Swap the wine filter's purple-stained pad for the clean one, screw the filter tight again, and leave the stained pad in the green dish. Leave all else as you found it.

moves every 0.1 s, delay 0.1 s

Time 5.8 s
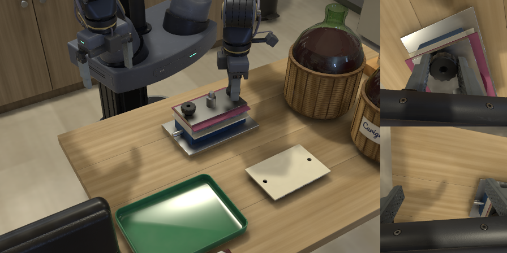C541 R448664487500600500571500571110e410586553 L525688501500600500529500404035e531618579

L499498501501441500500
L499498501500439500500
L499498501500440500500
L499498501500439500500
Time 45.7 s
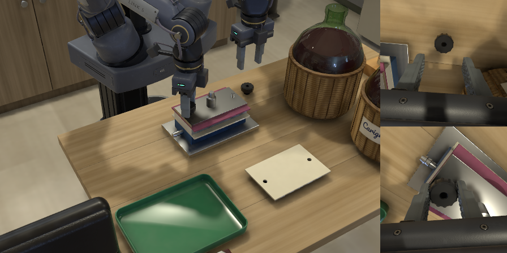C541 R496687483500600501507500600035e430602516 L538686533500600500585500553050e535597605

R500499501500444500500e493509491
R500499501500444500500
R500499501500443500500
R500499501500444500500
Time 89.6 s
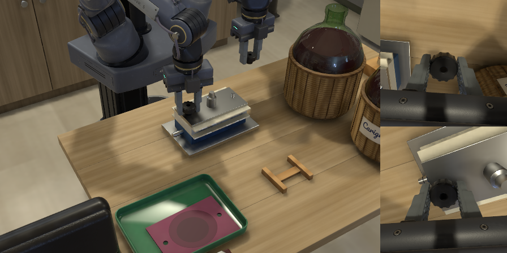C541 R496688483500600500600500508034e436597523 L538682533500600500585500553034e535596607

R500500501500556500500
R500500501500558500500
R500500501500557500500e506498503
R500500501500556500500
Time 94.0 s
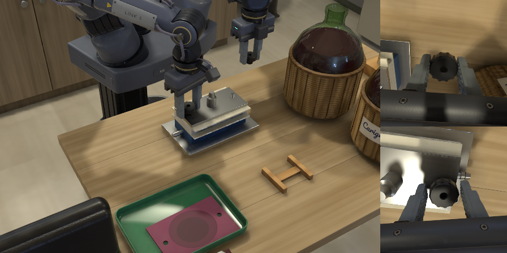C541 R496688483500600500443500418044e423612507 L538682533500600500585500553034e535596607

R500499501500489500500
R500499502500498500500
hold
hold
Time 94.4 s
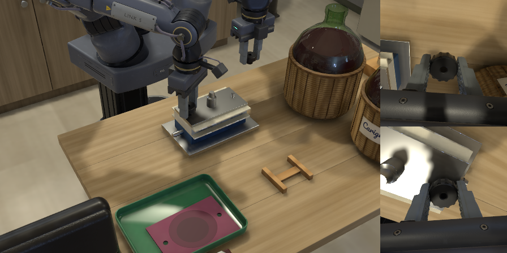C541 R496688483500600500452500413034e423612507 L538682533500600500585500553034e535596607

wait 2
R500500502500523500500
R500500502500547500500
R500500502500556500500
R500500502500556500500
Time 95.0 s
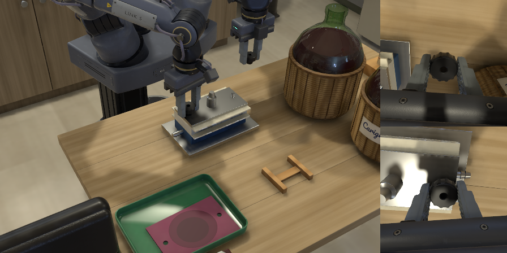C541 R496688483500600500419500441034e424610508 L538682533500600500585500553034e535596607

R500500502500558501500e507493506
R500500502500558501500
R500500502500557501500
R500500502500557500500
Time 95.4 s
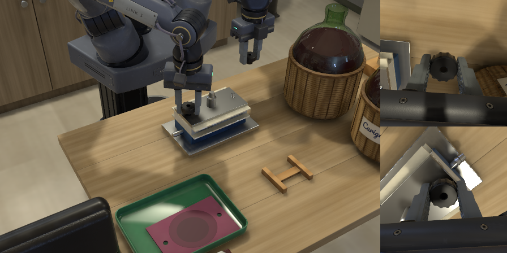C541 R496688483500600500402500521034e426606512 L538682533500600500585500553034e535596607

R500500502500556500500
R500500502500557501500
R500500502500557500500
R500500502500558500500e506496504
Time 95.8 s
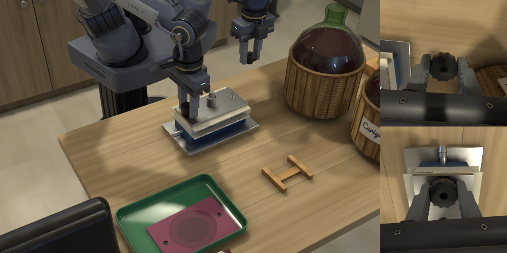C541 R496688483500600500450500587034e429603515 L538682533500600500585500553034e535596607

R500500502500557500500
R500500502500556500500
R500500502500556500500
R500500502500557500500
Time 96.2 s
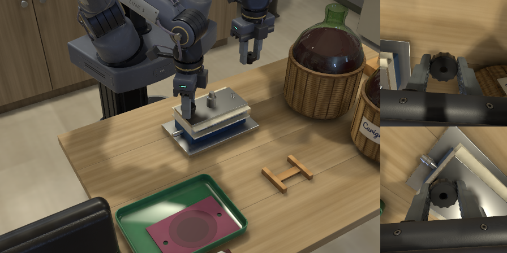C541 R496688483500600500532500595034e432600518 L538682533500600500585500553034e535596607

R500500502500557500500
R500500502500556500500
R500500502500556500500
R500500502500558500500
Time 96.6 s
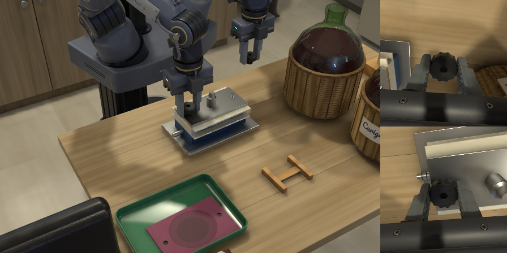C541 R496688483500600500595500530034e436597522 L538682533500600500585500553034e535596607

R500500502500557500500e505497504
R500500502500557500500
R500500502500557500500
R500500502500556500500
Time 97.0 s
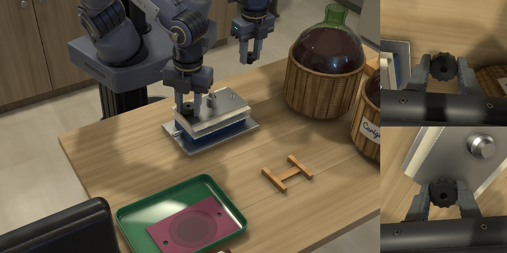C541 R496688483500600500586500448034e438596525 L538682533500600500585500553034e535596607

R500500502500556500500
R500500502500557500500
R500500502500558500500
R500500502500557500500
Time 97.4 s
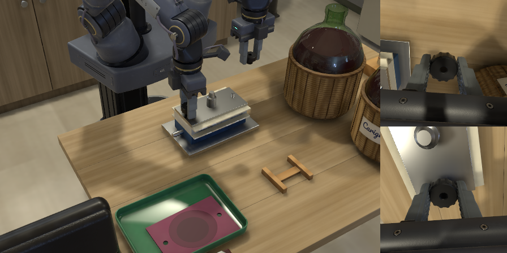C541 R496688483500600500529500404034e441594527 L538682533500600500585500553034e535596607

R500500502500556500500e507498505
R500500502500553500510
R500500502500534500500
hold
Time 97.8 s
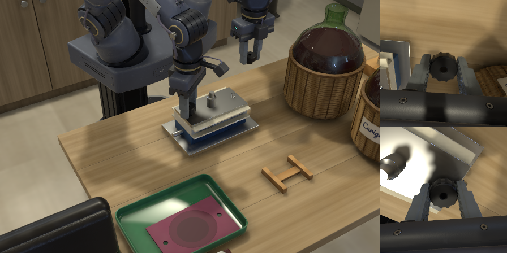C541 R496688483500600500451500413038e444593530 L538682533500600500585500553034e535596607

hold
R500499500499496500500
R500499500499479500500
R500499501500460500500
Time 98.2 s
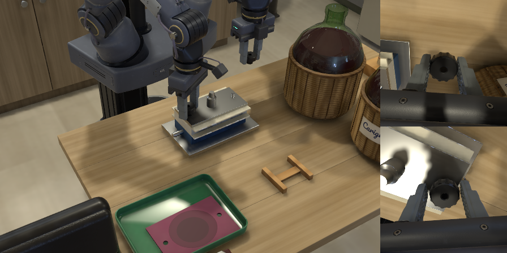C541 R496689483500600499461499408044e444593530 L538682533500600500585500553034e535596607

R499499501500451500500
R499498500500449500500
R500498501500449500500
R500499501500450500500
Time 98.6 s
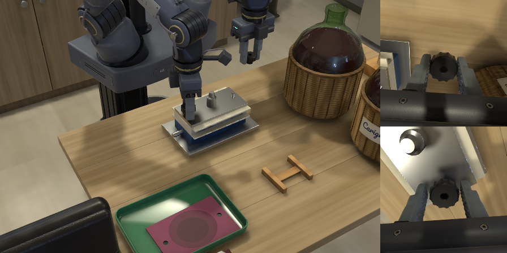C541 R496688483500600500525500403044e441594528 L538682533500600500585500553034e535596607

R500499501500450500500e492505491
R499499501500453500478
R499499501500471500500
R500499501500488500500
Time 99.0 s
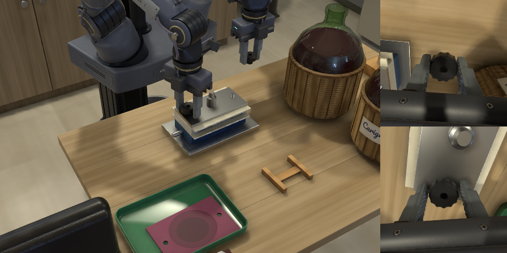C541 R496688483501600500582500443044e438596525 L538682533500600500585500553034e535596607

hold
hold
hold
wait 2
R500499501500506500500
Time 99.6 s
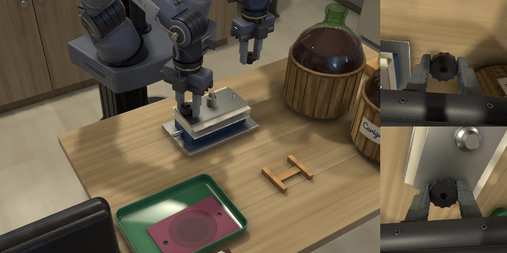C541 R496688483501600500584500445034e438596525 L538682533500600500585500553034e535596607

R500499501500513500500
R500499501500521500500
R500499501500528500500
R500499501500531500500
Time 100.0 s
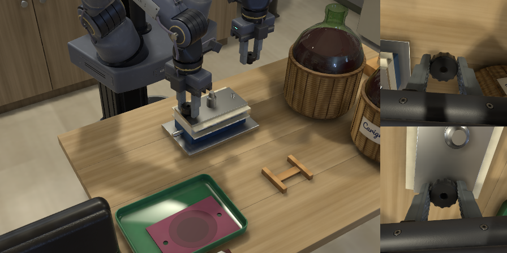C541 R496688483501600500566500425034e439595526 L538682533500600500585500553034e535596607

R500499501500531500500
R500499501500531500500
R500499501500532500500
R499499501500533500500
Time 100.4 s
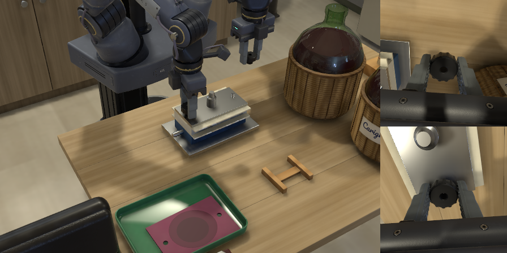C541 R496688483501600500527500404036e441594527 L538682533500600500585500553034e535596607

R499499501500530500500
R499499501500519500500
hold
R500499502500503500500
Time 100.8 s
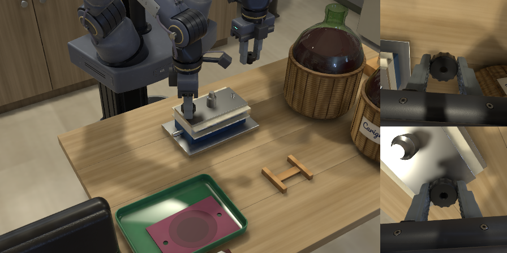C541 R496688483501600500500500400034e442594528 L538682533500600500585500553034e535596607

hold
hold
R500499502500509500500
R500499502500516500500
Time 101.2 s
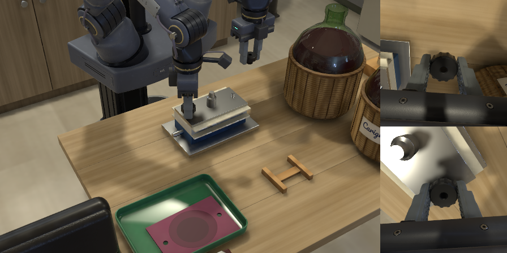C541 R496688483501600500499500400034e442594529 L538682533500600500585500553034e535596607

R500499501500520500500
R499499502500519501500
R500499502500513501500
hold
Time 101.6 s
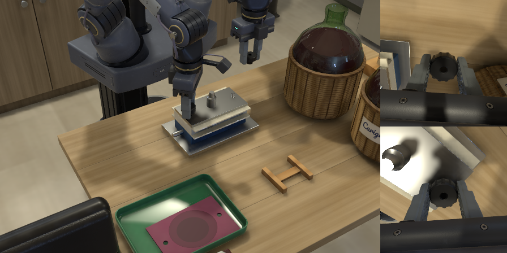C541 R496688483500600500473500404035e444593530 L538682533500600500585500553034e535596607

hold
R500499502500501500520
hold
hold
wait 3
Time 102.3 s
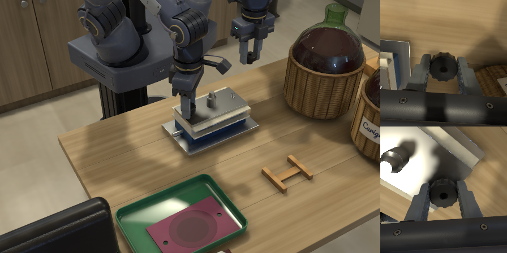C541 R496688483500600500472500404039e444593530 L538682533500600500585500553034e535596607

hold
hold
R500498501 L499499499500498500500
R500490501 L497496494500485500500
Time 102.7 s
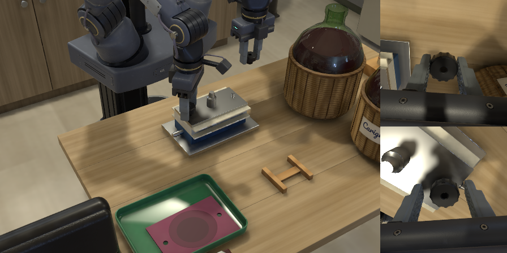C541 R496688483500600500472500404055e444593530 L538682533500600500584500554034e534596606

R498481500 L494493488500469500500
R490476496499496499500 L492492483501457500500
R480475492500491500503 L490492479500449500500e484506481
R467479486500486500500 L489494478500446499500e483507480
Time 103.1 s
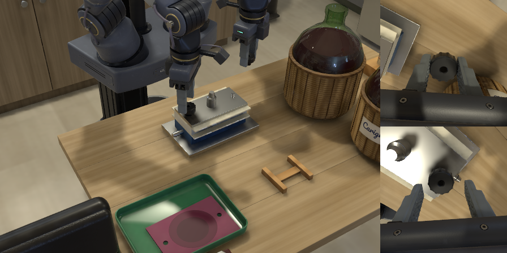C541 R492679481500600500478500402055e439591532 L535679525499600500540500592034e529597600

R458483482500481500500 L490496477500445499500
R451484479500478500500 L489497476500444500500
R452485480500478500500 L489499477499445500500
R454485481500479500500 L490500477499445500500
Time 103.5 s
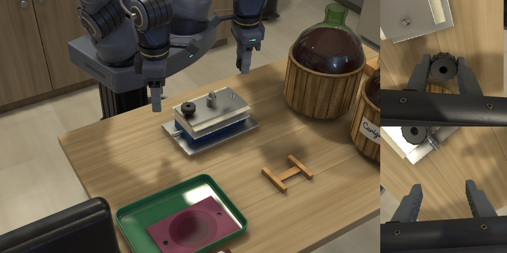C541 R475673474501600500504500400058e431590533 L531678516500600501470499595034e522600593

R457486482500481501500 L490502477500445500500
R466489486500485501500 L490505478500445500500
R476492491500489500503 L490506479500446500500
R488495496 L492506482499454499500
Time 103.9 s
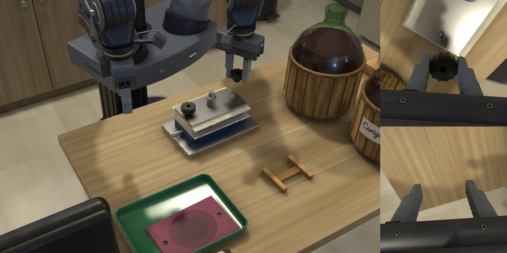C541 R459668466501600500529500404058e425590534 L527680506500600500410499543034e514607583

L494506487500466499500
L497503493500480500500
hold
L500499501499499500500
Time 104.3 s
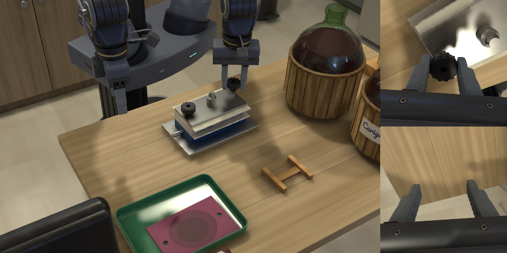C541 R457667465501600500531500405061e424590534 L525682501500600500400500502034e510613577

hold
L500499502
hold
hold
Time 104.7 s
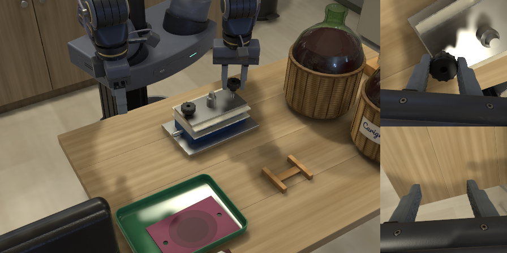C541 R457667465501600500531500405061e424590534 L525682501500600500400500502034e510612577

hold
L500505501
L500510501
L500513501
L500512502
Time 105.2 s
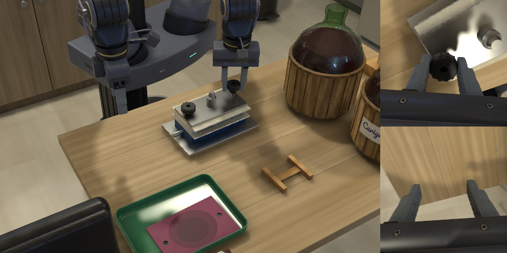C541 R457667465501600500531500405061e424590534 L525685501500600500400500502034e510613577

L500507501
hold
hold
L500501501500524500500
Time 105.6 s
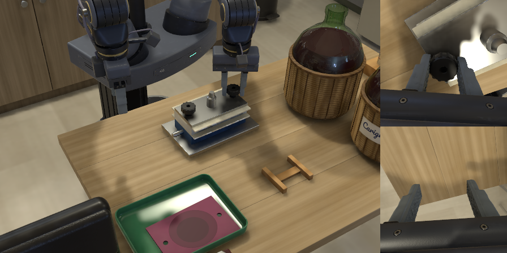C541 R457667465501600500531500405061e424590534 L525687501500600500400500502034e510613577

L500501501500549500500
L500501501500560501500
L500501500500561500500
L501501500500562500500
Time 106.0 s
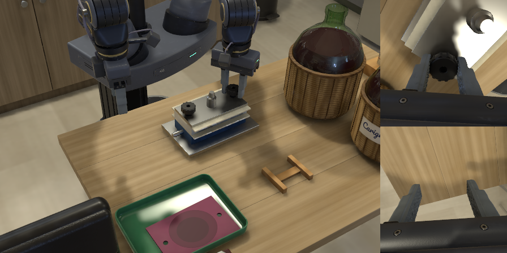C541 R457667465501600500531500405061e424590534 L524687501500600500424500565034e514613577

L501501500500560501500
L501501500500560500500
L501501500500560500500
L501501500500560500500
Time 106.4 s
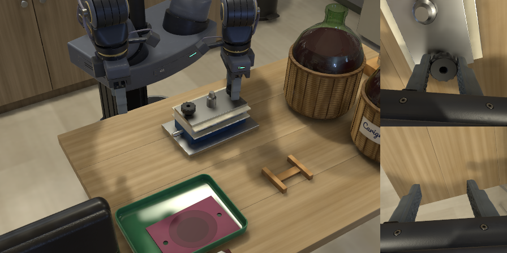C541 R457667465501600500531500405061e424590534 L524687501500600500491500600034e518614578

L501501500500561500500
L501501500500560500500
L501501500500561500500
L501501500500561500500
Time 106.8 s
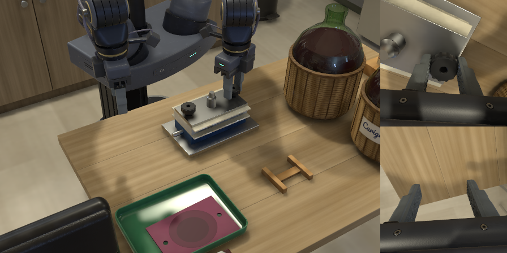C541 R457667465501600500531500405061e424590534 L524687501500600500579500562034e523615578

L501501500500562500500
L500501499500560500500
L500501499500562500500
L500501499499561500500e514508499
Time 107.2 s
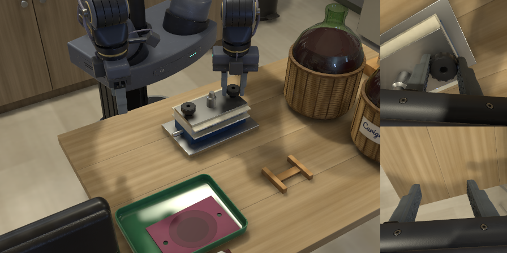C541 R457667465501600500531500405061e424590534 L525687501501600500599500487034e527616579

L500501500499562501500
L500501500500561501500
L500501500500561500500
L500501500500562501500
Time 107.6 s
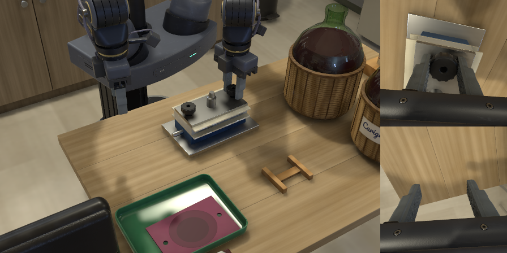C541 R457667465501600500531500405061e424590534 L525687501500600500543500410034e533619579

L500501500500561501500
L500501500500561501500
L500501500500560500500
L500501500500561500500
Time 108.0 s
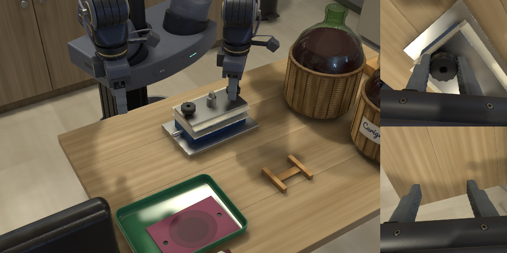C541 R457667465501600500531500405061e424590534 L525687501500600500457500410034e536622578

L500501500500561500500
L500501500500561500500
L500501500500557501510
L500501500500537501500
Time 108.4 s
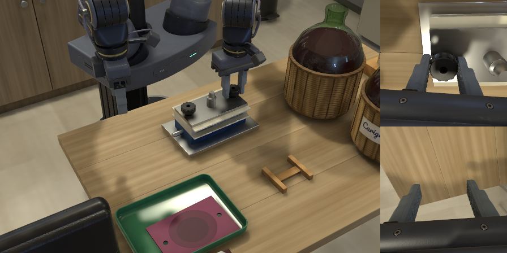C541 R457667465501600500531500405061e424590534 L525687501500600500403500476034e538625578

L500501500499514500500
hold
hold
R500499502499499500500
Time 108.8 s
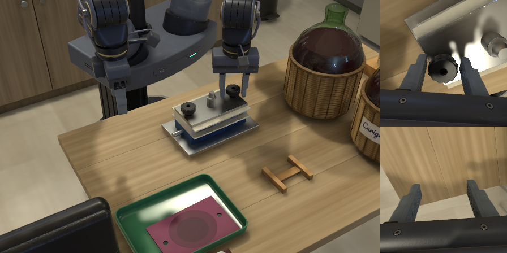C541 R457668465501600500531500405061e424590534 L525688501500600500400500498044e539625578

L500499502500496500500
R500499502500500500500 L500499502500475500500
L500499501500453500500e498498500
L500499501500443500500
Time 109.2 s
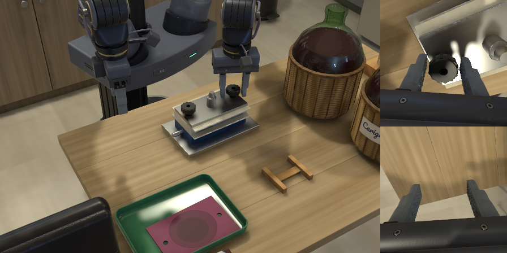C541 R457668465501600500532500405061e424590535 L525688501500600500402500483044e538624578

R500499501 L501499502500441500500
L500499502500440500500
L499499501500440500500
L500499501500439500500
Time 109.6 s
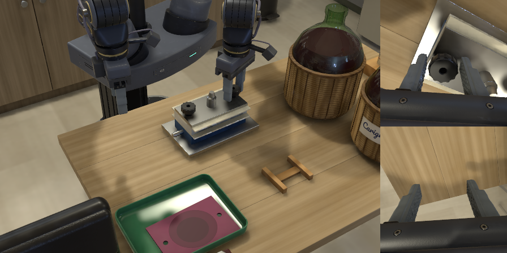C541 R457667465501600500532500405061e424590534 L525688501500600500459500409044e535621578

L500498501500440500500
L500499501500440500500
L500499501500440500500
L500499501500440500500
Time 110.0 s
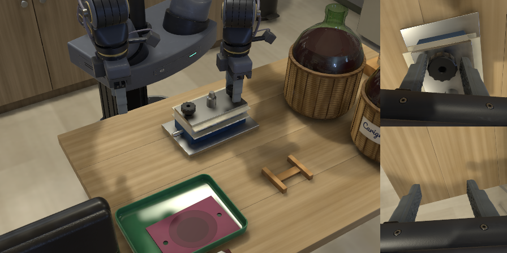C541 R457667465501600500532500405061e424590534 L525688501500600500546500411044e531618578

L500499502500439500500
L500499501500440500500
L500499501500440500500
L500499501500440500500e492499499
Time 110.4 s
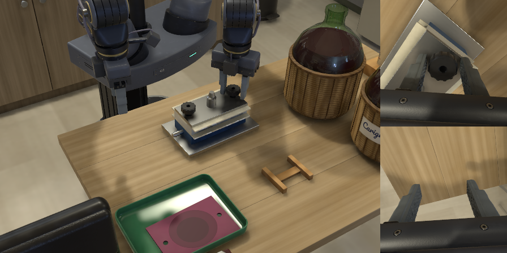C541 R457667465501600500532500405061e424590534 L525688501500600500595500469044e528617578

L500499502500439500500
L500499502500440500500
L500499501500440500500
L500499501500440500500
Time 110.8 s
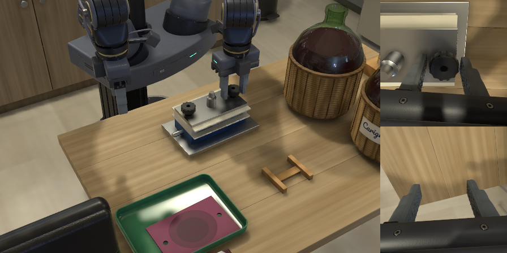C541 R457667465501600500532500405061e424590534 L525688501500600500577500564044e523615578

L500499501500440500500
L500499501500440500500
L500499501500439500500
L500499502500441500500
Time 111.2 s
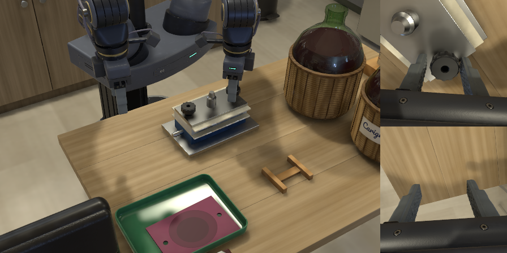C541 R457667465501600500532500405061e424590534 L525688501500600500509500600044e519614578

L500499502500440500500
L500499501500439500500
L500499501500440500500
L499499501500441500500
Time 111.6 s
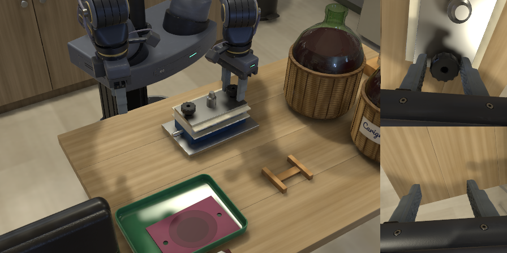C541 R457668465501600500532500405061e424590534 L525688501500600500421499561044e513614577

L500500501500445500478
L500500501500465500500
L500499502500486500500
hold
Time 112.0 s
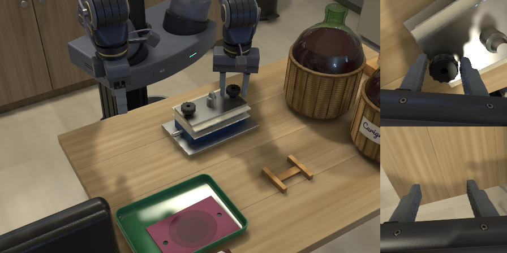C541 R457668465501600500532500405061e424590534 L525688501499600500400499502036e510614576

hold
hold
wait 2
L500499502500525499500
L500499502500550499500
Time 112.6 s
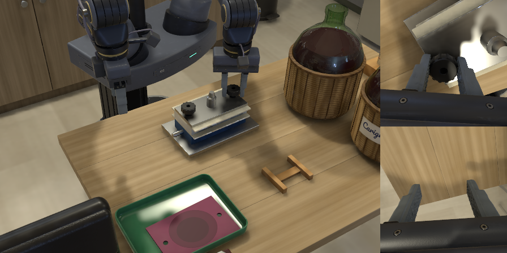C541 R457668465501600500532500405061e424590534 L525688501499600500401499514034e510614577

L501499502500560500500
L501499502500561500500e516501501
L501499501500560500500
L502499501500561500500
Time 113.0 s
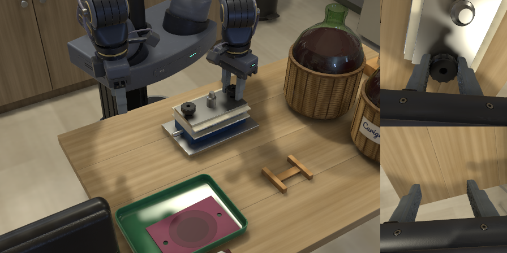C541 R457667465501600500532500405061e424590534 L524688501500600501450499586034e516614577

L502499501500559500500
L502499500500561501500
L502499500500561501500
L502499500499559500500
